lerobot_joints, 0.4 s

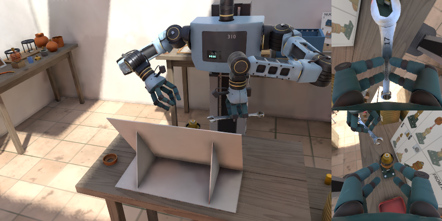R joints 34 60 -26 119 -81 72 -123, 454 -142 997, 19 72 -67, 97 -26 0, 30, tips 19 -23 131, 19 23 131, -19 23 131, -19 -23 131. L joints 76 36 -72 110 -98 102 -87, 426 100 938, 0 -1 -100, -93 -37 1, 8, tips 19 12 109, 19 -12 109, -19 -12 109, -19 11 108. Torso joints 659. Base. Camera 1336 197 1503, -80 -34 -50, -34 94 -9
{"right_j1.pos": 34.5, "right_j2.pos": 59.6, "right_j3.pos": -25.6, "right_j4.pos": 118.9, "right_j5.pos": -81.2, "right_j6.pos": 71.5, "right_j7.pos": -122.8, "right_grip.pos": 26, "right_thumb_x.pos": 18.6, "right_thumb_y.pos": -23.0, "right_thumb_z.pos": 131.3, "right_index_x.pos": 18.6, "right_index_y.pos": 22.8, "right_index_z.pos": 131.3, "right_middle_x.pos": -18.6, "right_middle_y.pos": 22.9, "right_middle_z.pos": 131.3, "right_ring_x.pos": -18.6, "right_ring_y.pos": -22.7, "right_ring_z.pos": 131.3, "left_j1.pos": 75.8, "left_j2.pos": 36.0, "left_j3.pos": -72.3, "left_j4.pos": 110.1, "left_j5.pos": -97.6, "left_j6.pos": 102.0, "left_j7.pos": -86.7, "left_grip.pos": 7, "left_thumb_x.pos": 18.6, "left_thumb_y.pos": 11.9, "left_thumb_z.pos": 108.8, "left_index_x.pos": 18.6, "left_index_y.pos": -12.0, "left_index_z.pos": 108.9, "left_middle_x.pos": -18.6, "left_middle_y.pos": -11.9, "left_middle_z.pos": 108.7, "left_ring_x.pos": -18.6, "left_ring_y.pos": 11.4, "left_ring_z.pos": 108.4, "t1.pos": 658.9, "forward.pos": 0.0, "left.pos": 0.0, "turn_left.pos": 0.0}

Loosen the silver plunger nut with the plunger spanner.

{"right_j1.pos": 34.5, "right_j2.pos": 59.6, "right_j3.pos": -25.6, "right_j4.pos": 118.9, "right_j5.pos": -81.2, "right_j6.pos": 71.5, "right_j7.pos": -122.9, "right_grip.pos": 27, "right_thumb_x.pos": 18.6, "right_thumb_y.pos": -22.5, "right_thumb_z.pos": 131.1, "right_index_x.pos": 18.6, "right_index_y.pos": 23.1, "right_index_z.pos": 131.3, "right_middle_x.pos": -18.6, "right_middle_y.pos": 23.3, "right_middle_z.pos": 131.3, "right_ring_x.pos": -18.6, "right_ring_y.pos": -23.1, "right_ring_z.pos": 131.3, "left_j1.pos": 76.5, "left_j2.pos": 28.6, "left_j3.pos": -74.2, "left_j4.pos": 104.6, "left_j5.pos": -99.3, "left_j6.pos": 101.0, "left_j7.pos": -91.3, "left_grip.pos": 0, "left_thumb_x.pos": 18.6, "left_thumb_y.pos": 5.0, "left_thumb_z.pos": 103.8, "left_index_x.pos": 18.6, "left_index_y.pos": -1.0, "left_index_z.pos": 100.9, "left_middle_x.pos": -18.6, "left_middle_y.pos": -2.0, "left_middle_z.pos": 101.7, "left_ring_x.pos": -18.6, "left_ring_y.pos": 1.4, "left_ring_z.pos": 101.4, "t1.pos": 659.0, "forward.pos": 0.0, "left.pos": 0.1, "turn_left.pos": 0.0}
